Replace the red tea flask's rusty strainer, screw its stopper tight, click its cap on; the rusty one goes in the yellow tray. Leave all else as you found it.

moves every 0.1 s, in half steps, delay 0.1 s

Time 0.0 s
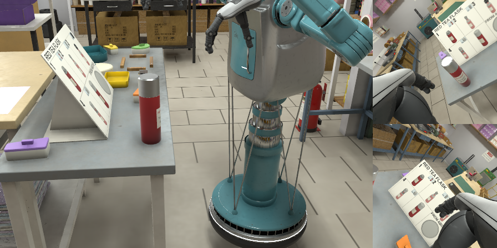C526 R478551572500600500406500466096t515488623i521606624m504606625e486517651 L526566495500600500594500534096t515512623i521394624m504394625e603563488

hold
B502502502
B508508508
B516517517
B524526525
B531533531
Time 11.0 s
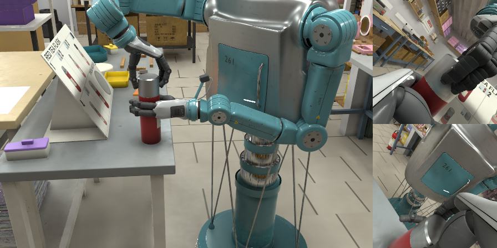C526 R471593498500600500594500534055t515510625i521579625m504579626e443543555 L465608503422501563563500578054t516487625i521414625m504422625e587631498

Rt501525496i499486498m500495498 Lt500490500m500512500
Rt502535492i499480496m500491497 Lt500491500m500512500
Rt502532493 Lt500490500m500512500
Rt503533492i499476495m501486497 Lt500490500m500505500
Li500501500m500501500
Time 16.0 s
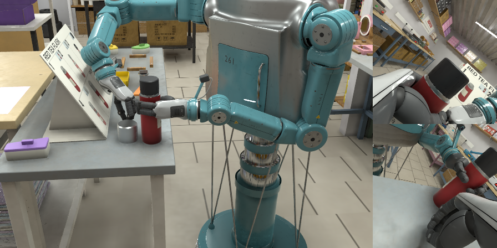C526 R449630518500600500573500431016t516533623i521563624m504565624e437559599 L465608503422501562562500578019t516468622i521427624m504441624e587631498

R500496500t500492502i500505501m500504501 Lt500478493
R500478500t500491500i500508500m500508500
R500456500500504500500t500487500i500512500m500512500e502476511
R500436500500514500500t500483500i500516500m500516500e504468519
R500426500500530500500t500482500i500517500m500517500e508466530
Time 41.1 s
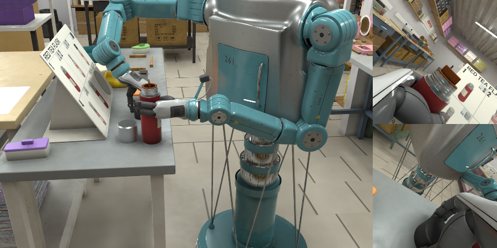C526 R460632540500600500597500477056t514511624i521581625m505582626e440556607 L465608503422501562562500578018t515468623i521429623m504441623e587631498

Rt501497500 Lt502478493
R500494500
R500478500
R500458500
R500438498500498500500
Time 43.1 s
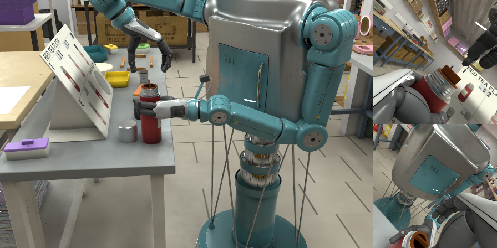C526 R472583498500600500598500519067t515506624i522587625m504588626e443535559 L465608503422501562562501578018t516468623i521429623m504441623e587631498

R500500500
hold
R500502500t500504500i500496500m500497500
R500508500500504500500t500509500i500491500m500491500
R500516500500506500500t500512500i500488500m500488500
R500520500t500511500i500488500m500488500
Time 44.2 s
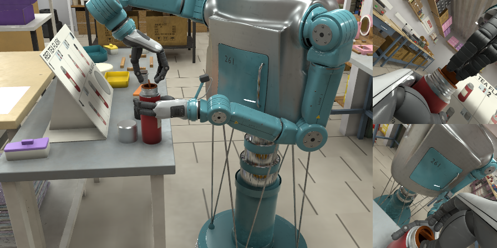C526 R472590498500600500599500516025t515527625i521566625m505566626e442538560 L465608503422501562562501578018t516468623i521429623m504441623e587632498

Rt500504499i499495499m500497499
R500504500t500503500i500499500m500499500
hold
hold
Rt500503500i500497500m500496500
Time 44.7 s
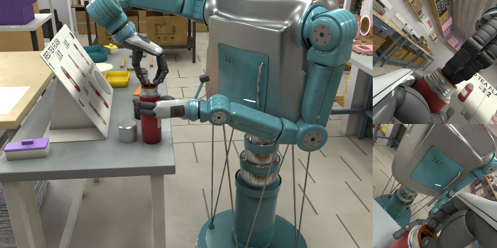C526 R472591498500600500599500516019t515530625i521564625m505564626e442538560 L465608503422501562562501578019t515468622i520428623m504441623e587631498

Rt500505500i500495500m500494500
Rt500505500i500495500m500494500
Rt500505500i500495500m500494500
Rt500505500i500495500m500494500
Rt499505500i500494500m500494500
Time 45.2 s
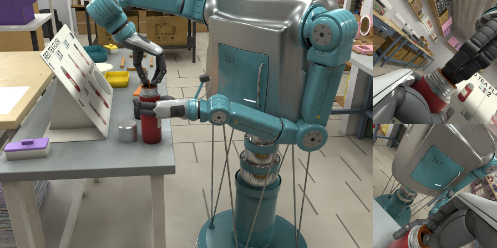C526 R472591498500600500599500516003t516537625i521556626m505555626e442538560 L465608503422501562562501578019t515468622i520428623m504441623e587631498

Rt499505500i500494500m500495499
Rt500502499i500498499m500498499
Rt501514494i499492496m500495497
Rt503526488i498485492m500492495
R498496500t504532484i498481490m500489494
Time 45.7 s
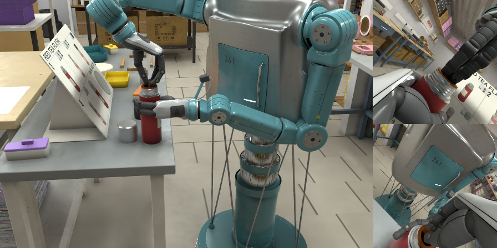C526 R472591498500600500599500516000t515539624i521553625m504552625e442538560 L465608503422501562562501578019t515468622i520428623m504441623e587631498

R500480500t504530485
R500460500
R500448500
R499444504500502500500
R495450515500506500500e502474523
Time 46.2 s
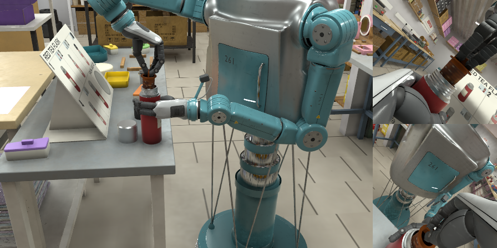C526 R472580498500600500599500515000t515540624i521553625m503552625e443534561 L465608503422501562562501578019t515468622i520428623m504441623e587631498

R485464536500512500500e493480546
R472486570500524500500e482492592 Lt500478493
R463506599500536498500e479506630
R458518614500546498500e487522654
R458522614500552498500e502532659
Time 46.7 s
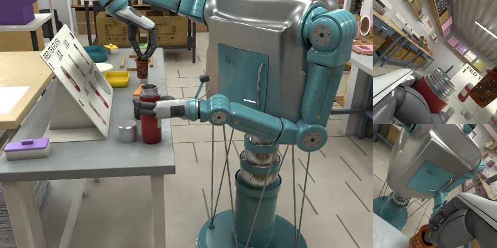C526 R464578518500600499599500489000t515540624i521553625m503552625e439534587 L465608503422501562562501578019t515468623i520428623m504441623e587631498

R458522614500556498500e520540661
R458524614500558498500e537550656
R458526614500560498500
R460526614498564498500
R458526614498566498500
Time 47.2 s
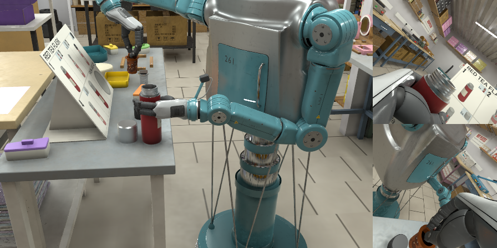C526 R452585552501600497575497433000t515540624i521553625m503552625e451549628 L465608503422501562562501578019t515468623i520428623m504441623e587631498

R458528614500566498500
R458528612500566498500
R458530612500566498500t503529485m502489494e600576564
R460530614500564498500
R458530612498562500500
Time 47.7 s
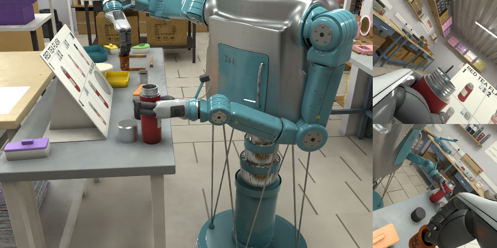C526 R442592579501600496529495404000t515540624i521553625m503552625e477569650 L465608503422501562562501578019t515468623i520428623m504441623e587631498

R458532612500560500500
R458532612500558500500e576538517
R458534612500556502500
R458536610500552502500
R461536607500546500500
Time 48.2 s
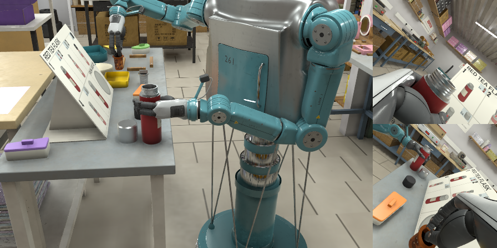C526 R431601608498600494476493403000t515540624i521553625m503552625e498578655 L465608503422501562562501578019t515468623i520428623m504441623e587631498

R466536593500536500500e526510501
R475536565502524502500e515516497
R485532534502512502500
R492518511
R496506501502502500500
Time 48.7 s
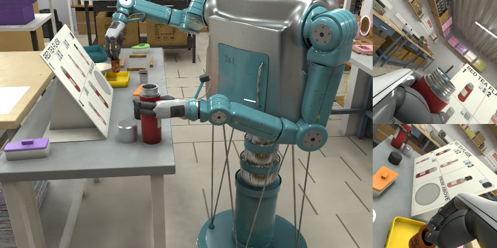C526 R425610623497600494457493410000t515540624i521553625m503552625e502581655 L465608503422501562562501578019t515468623i520428623m504441623e587631498

hold
R500498500
R500502500
R502514498
R502528498500498500500t502529486i498480491
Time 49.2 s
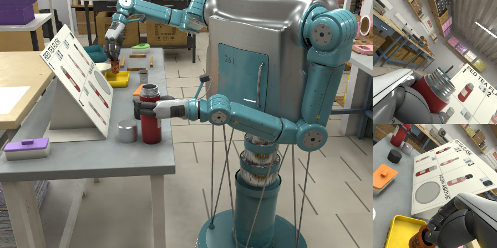C526 R425612623497600495457494410000t515540624i521553625m503552625e502581655 L465608503422501562562501578019t515468623i520428623m504441623e587631498

R502538498
R500540500
R500532500
R500522500
hold
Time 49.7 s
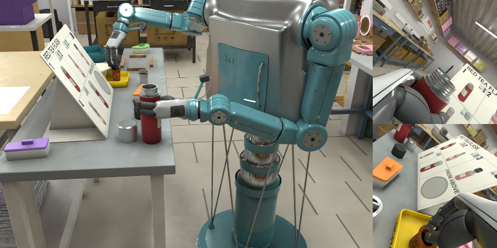C526 R425620623497600494458494410000t515540624i522552625m503552625e504583654 L465608503422501562562501578019t515468623i520428623m504441623e587631498

hold
Rt502528487i497482491
Rt501514495i498491496m501495497
R500498500t500499500i499500500m500501500
Ri500501500
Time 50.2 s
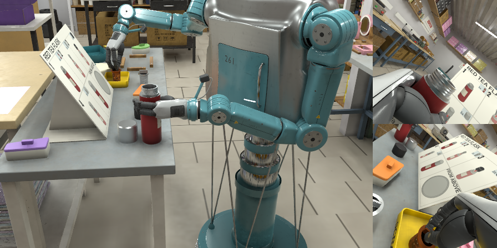C526 R425620623497600494458494410000t515538624i521553625m503553625e504583654 L465608503422501562562501578019t515468623i520428623m504441623e587631498

R498496500t500499500i501502500m500501500
R498494500t500499500i501502500m500502500
R500494500t500498500i500503500m500503500
R500486498t500491500i500509500m500510500
R500478500t500492500i499509500
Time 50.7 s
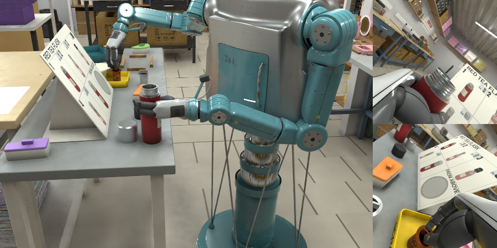C526 R425617623497600494458494410013t515532624i522560625m503560625e503582654 L465608503422501562562501578019t515468623i520428623m504441623e587631498

R500468500t500495500m501507500
R506462499500498498500e496496501
R532460492502486498500
R560464487502474498500
R581476483504466499500
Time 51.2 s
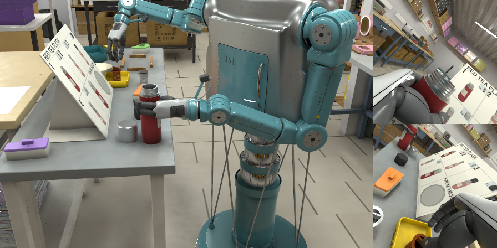C526 R434607621498600496470495405020t515529624i521565625m504565626e505581655 L465608503422501562562501578019t515468623i520428623m504441623e587631498

R589492480505462497500
R589506480505462497500e545506498
R583518483505466497500e544514494
R555526488502476498500e534512494
R526530493500488498500e520498500
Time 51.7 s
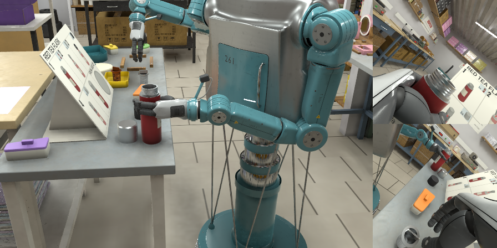C526 R453610618499600500496500400020t515529624i521565625m504565626e516582655 L466608503422501562562501578019t515468623i520428623m504441623e587631498

R509520498500494498500e509488504
R502508498500498500500
R500500500 Li500507499m501509497
hold
hold
hold
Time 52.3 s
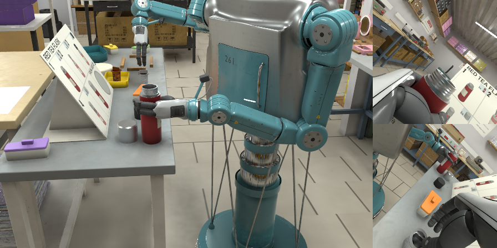C526 R454612617500600500498500400020t515529624i521565625m504565626e518581655 L465608503422501562562500578019t515468623i520429623m504441624e587631498

R500512498
R500524498
R500530498e506494501
R500530500e507482505
R500524500e505482505
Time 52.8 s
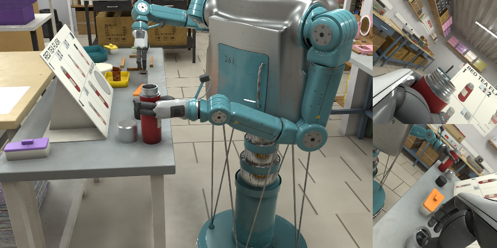C526 R454618617500600500498500400020t515529624i521565625m504565626e519580655 L466608503422501562562500578019t515468623i520429623m504441624e587631498

R500518500e505482505
Re500492502
R500504500
hold
hold
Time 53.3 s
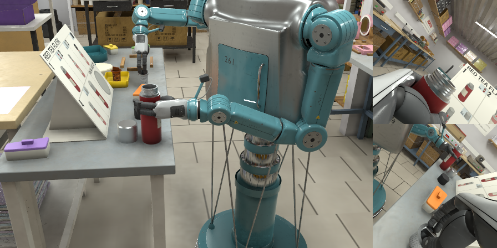C526 R454621617500600500498500400020t515529624i521564625m504565626e519578656 L465608503422501562562500578019t515468623i520429623m504441624e587631498

Rt500503500i500497500m500497500
Rt500506500i500495500m500494500
Ri500495500
Rt500505500i500494500m500494500
Rt500505500i500494500m500494500
Rt500504500i500494500m500494500
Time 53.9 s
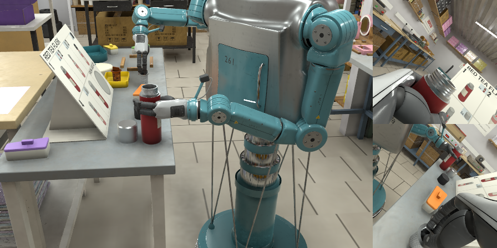C526 R454621617500600500498500400006t515536624i521557626m504557626e520578656 L465608503422501562562500578019t515468623i520429623m504441624e587631498

Rt500505500i500494500m500494500
Rt500502500m500498500
Rt501512495i499492496m500496497
Rt503524489i498485492m501493495
R500498500t504532483i498481489m501490493
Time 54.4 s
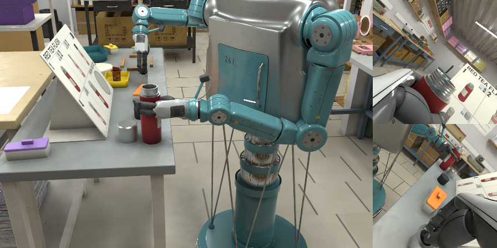C526 R454621617500600500498500400000t515540624i521553625m504553625e520578656 L465608503422501562562500578019t515468623i520429623m504441624e587631498

R500480500t504530485m501490494
R499460494i499480490
R498442469500498498500m500489495
R498434438
R495434411498496500500
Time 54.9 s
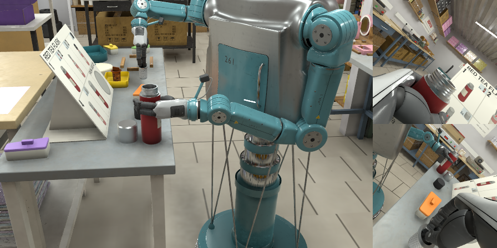C526 R454608608500600500499500400000t515540624i520553625m505553625e516574657 L465608503422501562562500578019t515468623i520429623m504441624e587631498

R496440395498494502500e436484504
R495446387498494500500e420484501
R498450385496494499500e411484495
R500452386496494499500
R502452384496494499500
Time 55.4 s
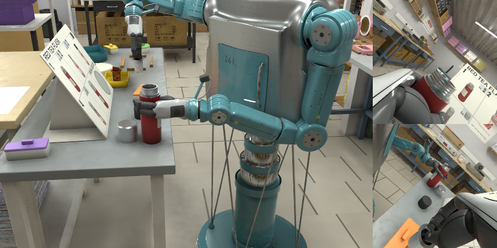C526 R453593578501600499505499400000t515540624i520553625m505553625e493568656 L465608503422501562562500578019t515468623i520429623m504441624e587631498

R504454383496494501500
R506456383496494501500
R510456384496492499500
R512458382496492499500
R517458381496494501500
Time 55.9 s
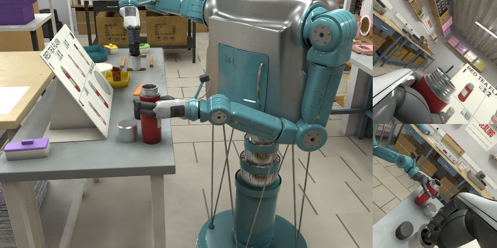C526 R456582547501600497511497401000t515540624i520553625m505553625e463556642 L465608503422501562562500578019t515468623i520429623m504441624e587631499

R521460382496494501500
R525462383496494499500e422450395
R527462383496494499500e435446392
R532464384496494501500e449446386
R536472385496494501500
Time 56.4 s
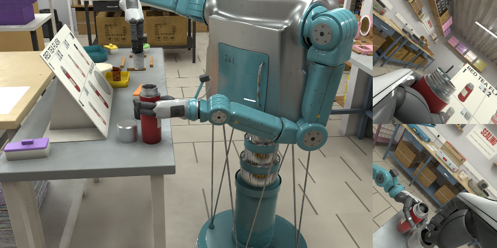C526 R464573519501600495517495402000t515540624i520553625m505553625e443542613 L465608503422501562562500578019t515468623i520429623m504441624e587631498

R540482389
R540494400496496499500
R527512432
R511526463
R500522488
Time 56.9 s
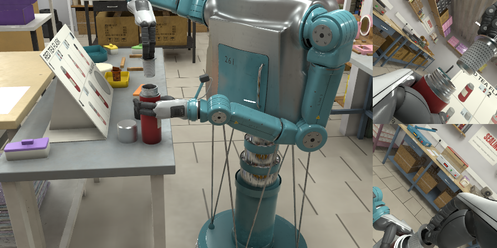C526 R472573497502600494520494402000t515540624i520553625m505553625e438537590 L465608503422501562562500578019t515468623i520429623m504441624e587632499

hold
hold
hold
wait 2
R498500502
hold
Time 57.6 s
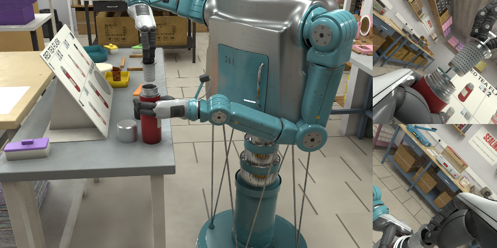C526 R472574497502600493520493402000t515540624i520553625m505553625e438538590 L465608503422501562562500578019t515468623i520429623m504441624e587632498

hold
hold
R500512498499500504500
R502522498499500506500
R502528500e500502502
R502530500
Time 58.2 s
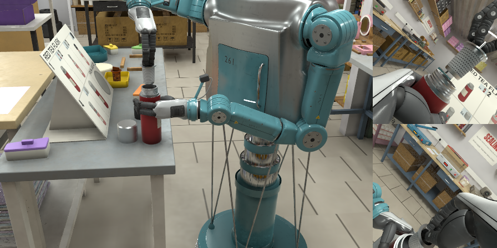C526 R472578497499600493520493402000t515540624i520553625m505553625e438538590 L465608503422501562562500578019t515468623i520429623m504441624e587631498

R500536500
R500542500
R500544500
R500540500
R500530500
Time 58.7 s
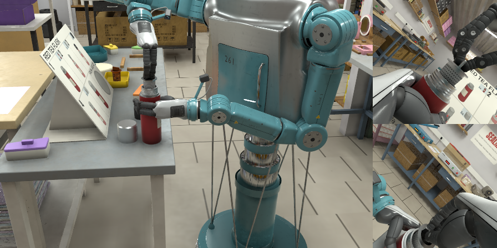C526 R472589497499600493520493402000t515540624i520553625m505553625e437543590 L465608503422501562562500578019t515468623i520429623m504441624e587631498

R500520500
hold
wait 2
Rt501515494i500490496m500494497
R500498500t499500500i500499500m500499500
Rt500499500i500501500m500501500
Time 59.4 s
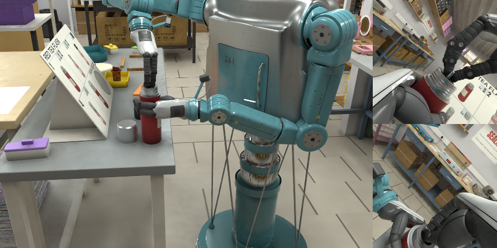C526 R472591497499600493520493402000t515540624i521553625m505553625e437544590 L465608503422501562562500578019t515468623i520429623m504441624e587631498

R500496500t500499500i499502500m500502500
R500496500t500499499i500502499m500502499
R500494500t500498500i500503500m500503500
R498486500t500491500i500508500m500509500
R498476502t500486500i500513500m500514500
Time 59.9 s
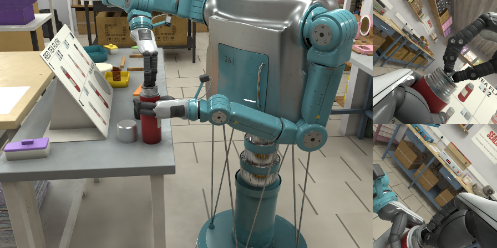C526 R472589497499600493520493402008t515535624i521558625m505558625e437543590 L465608503422501562562500578019t515468623i520429623m504441624e587631498

R498468510500494500500t500483500i500517500m500514499
R493464525500488500500t500482500i500518500m500515500
R483470558502474500500t500481500i500518500m500517500
R475484589504460501500i500514500m500516500
R472506605504448501500t501491500e519526591
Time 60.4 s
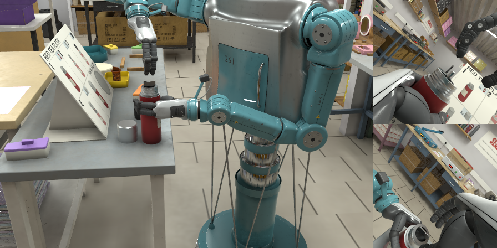C526 R470582506500600493533494406056t515511624i521582625m504581625e439544602 L465608503422501562562500578019t515468623i520429623m504441624e587631498

R474528605504440501500
R476548595506436501500
R478568585506436501500
R480586572506436501500
R485598556506438501500
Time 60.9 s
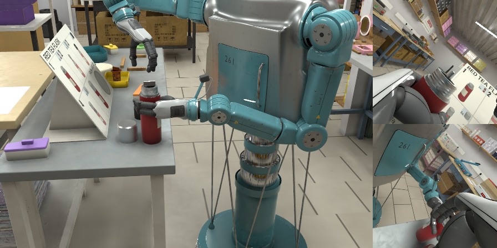C526 R463596533501600497581497442068t515505624i521588625m504588625e443553616 L465608503422501562562500578019t515468623i520429623m504441624e587631498

R491606537506444503500
R494604523504452503500
R497586514504466503500e489522471
R499560506502480502500e492510478
R500530500
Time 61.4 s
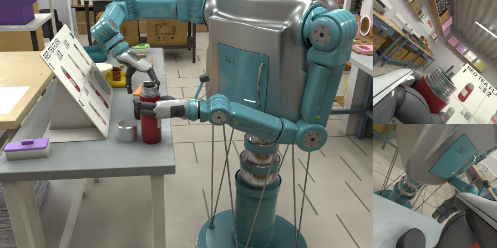C526 R461619539500600500597500476068t515505624i521588625m504588625e441560611 L465608503422501562562500578019t515468623i520429623m504441624e587631498

R500510500
hold
hold
R497512504
R495526507502500500500
